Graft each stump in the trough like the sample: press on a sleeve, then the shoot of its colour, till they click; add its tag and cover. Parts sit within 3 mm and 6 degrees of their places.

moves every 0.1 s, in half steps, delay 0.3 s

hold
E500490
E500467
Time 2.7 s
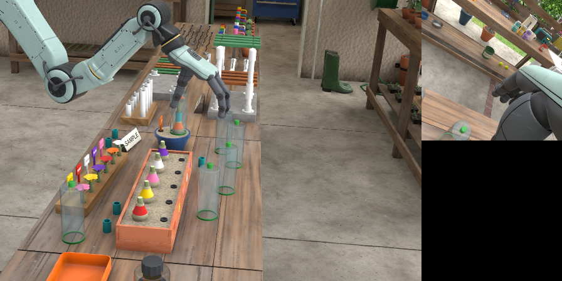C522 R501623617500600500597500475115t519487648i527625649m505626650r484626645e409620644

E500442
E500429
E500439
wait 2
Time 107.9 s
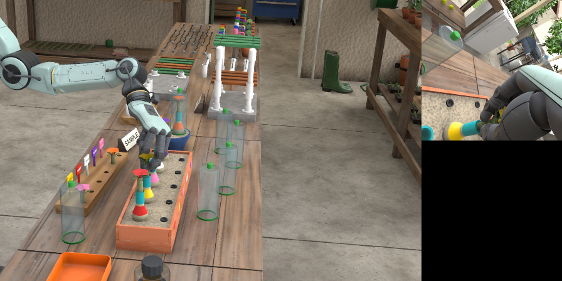C522 R469662605482593468572490431003t520545648i531565650m508569649r487552567e371618662

R496528501m500483492
Rt504527488i497488495m500486494
hold
hold
R500512498
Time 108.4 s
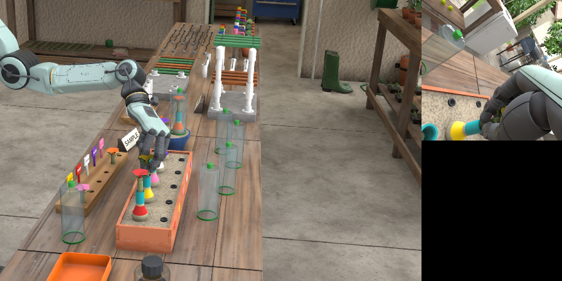C522 R469663605483593467571488431000t519547647i531562649m508570649r487552568e371618662

R502502498t504520492i498491496m499488494
R502500498t501507498i499497499m500495498
R502500500t500499500i500500499m501500500
Ri500501500m501501500
Ri500501500
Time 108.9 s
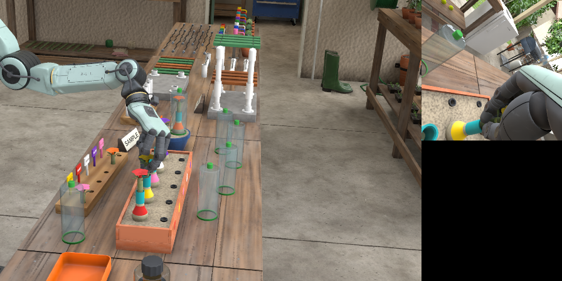C522 R469663605483593468571489431000t518548647i530563649m508571650r487552568e371618662

Rt500500499i500502500m500500499
Rt500498499i500504500m499502499
Rt501493500i500511501m499506499r500498503
Rt502490501i500514501m500506499r500499506
Rt501493502i501509501m501503500r500499506
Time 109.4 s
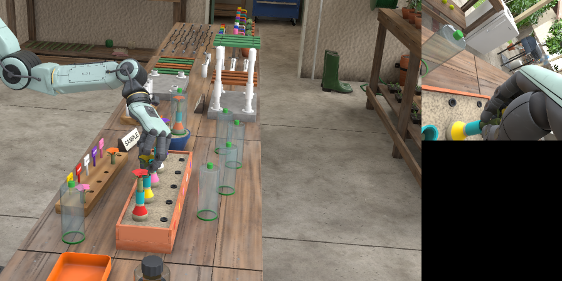C522 R469663605482593468572490431005t518545647i530564649m508574651r487552568e371618662

R502498502i501503500m501499500r500499506
R513498512i501499500m500497500r500498505
R525496524i500499500m500498500r500498504
R533488532r500499503
R533478532
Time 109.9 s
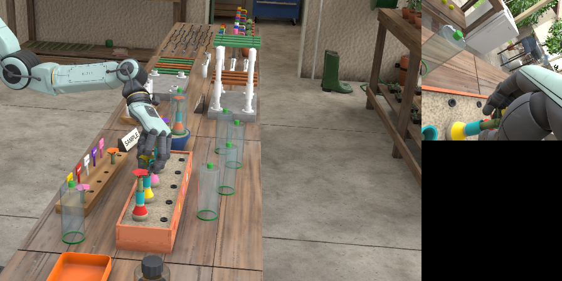C522 R470663606482593468571490431023t519535649i531577650m508578650r487550576e371618662

R521464522
R503454514
R478450513
R456456517500504500500
R430478526500506500500
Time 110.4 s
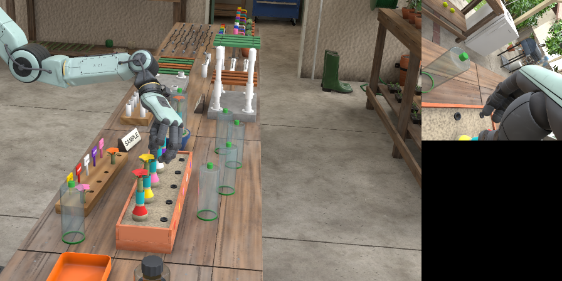C522 R477658612482593468571490431022t519535649i531577650m508577650r487548580e378613665

R411500532500506502500t501499500i500502500m500502500
R399516526500508502500t501495500i500505500m500505500
R397520515500508502500t500492500i500508500m500508500
R393524497501508504500t500490500i500510500m500510500
R396528482501510504500
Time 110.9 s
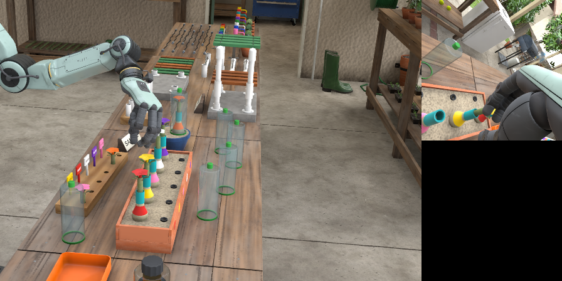C522 R462650618482593469569489429023t519535649i531577650m508577650r487548580e367622668

R405540474500508502500
R419554471500506502500
R438574478500506502500
R460588484
R480580492
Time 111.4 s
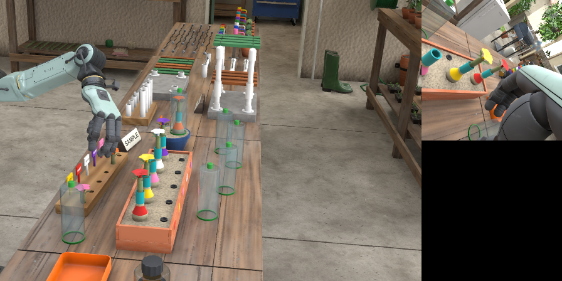C522 R432658616479593470564490424045t519524649i531589650m508589650r487548580e344634671

R491558498
R498530500
hold
hold
hold
